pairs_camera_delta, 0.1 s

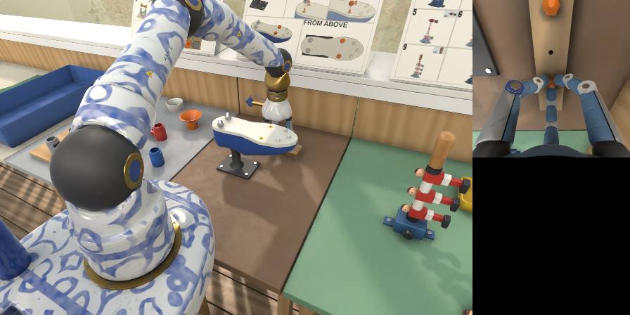R 126 -56 965, 6 78 62, 87 -35 36, 12, tips 0 -13 147, 12 7 147, -12 7 146. Base. Camera 589, -7 -79 -61

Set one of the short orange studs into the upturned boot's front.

position x=+0 y=-4 z=-3 rotation rx=-0.1 ry=+0.0 rz=+0.0 grip=-12 thumb thumb_x=+0 thumb_y=+9 thumb_z=-4 index index_x=-11 index_y=-7 index_z=-6 middle middle_x=+10 middle_y=-6 middle_z=-5 | base forward=+0 left=+0 turn_left=+0.0
